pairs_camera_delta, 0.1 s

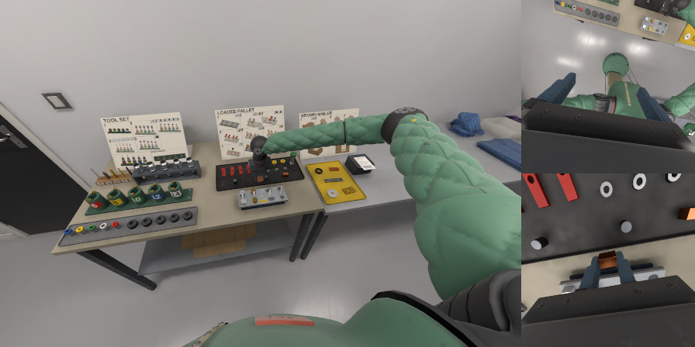R -3 22 924, 0 70 72, 97 -16 16, 29. L -318 -251 64, 0 70 71, 98 -13 12, 110. Base. Head -10 45. Camera 740, 0 -70 -71

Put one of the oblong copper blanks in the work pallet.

R: position x=+28 y=+23 z=-34 rotation rx=-0.5 ry=+1.1 rz=+1.0 grip=-29 | L: position x=+2 y=+0 z=-1 rotation rx=+0.0 ry=-0.1 rz=+0.1 | base forward=+0 left=+0 turn_left=+0.0
